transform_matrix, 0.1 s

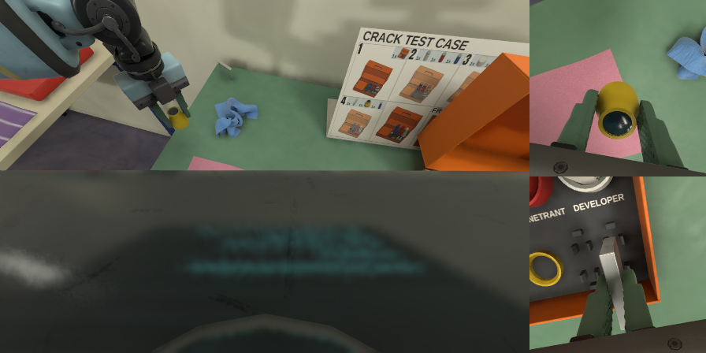R 58 -805 118, 1 0 -100, -28 -96 0, 11. L 431 214 190, 0 1 -100, 65 -76 -1, 39. Base. Head 0 66. Camera 125 0 523, 41 0 -91, 0 -100 0
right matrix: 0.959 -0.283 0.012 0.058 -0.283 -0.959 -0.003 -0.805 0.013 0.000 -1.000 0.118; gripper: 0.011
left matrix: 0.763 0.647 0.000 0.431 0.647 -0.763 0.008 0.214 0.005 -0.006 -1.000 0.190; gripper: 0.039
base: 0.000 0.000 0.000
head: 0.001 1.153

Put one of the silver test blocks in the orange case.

right matrix: 0.959 -0.282 0.011 0.059 -0.282 -0.959 -0.006 -0.806 0.013 0.003 -1.000 0.095; gripper: 0.008
left gripper: 0.033
head: 0.004 1.150
